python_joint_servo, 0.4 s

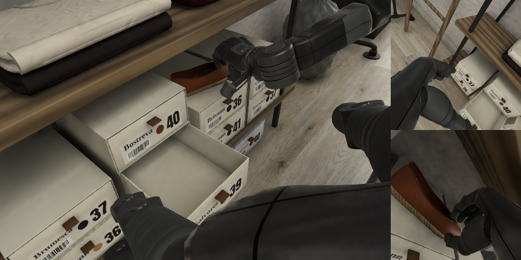R joints 30 24 -32 82 135 90 -94, 521 -408 266, 5 -59 -81, 51 -68 52, 28, tips 15 25 124, 21 68 126, 4 68 125, -12 69 122, -28 71 109. L joints 43 15 4 115 44 -89 56, 591 162 548, 9 -81 -58, -94 -27 23, 96, tips 15 12 123, 21 -106 124, 4 -106 125, -13 -107 122, -28 -104 102. Torso joints 74. Camera 613 249 654, 0 -74 -67, -100 5 -6
right.servo_j([0.527, 0.420, -0.557, 1.425, 2.364, 1.564, -1.632])
right.gripper.move(0.028)
right.move_thumb(0.015, 0.025, 0.124)
right.move_index(0.021, 0.068, 0.126)
right.move_middle(0.004, 0.068, 0.125)
right.move_ring(-0.012, 0.069, 0.122)
right.move_little(-0.028, 0.071, 0.109)
left.servo_j([0.750, 0.258, 0.071, 2.007, 0.770, -1.555, 0.975])
left.gripper.move(0.096)
left.move_thumb(0.015, 0.012, 0.123)
left.move_index(0.021, -0.106, 0.124)
left.move_middle(0.004, -0.106, 0.125)
left.move_ring(-0.013, -0.107, 0.122)
left.move_little(-0.028, -0.104, 0.102)
torso.move(0.074)

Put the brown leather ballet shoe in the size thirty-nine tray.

right.servo_j([0.550, 0.422, -0.549, 1.382, 2.370, 1.531, -1.625])
right.move_thumb(0.015, 0.025, 0.125)
right.move_ring(-0.012, 0.069, 0.121)
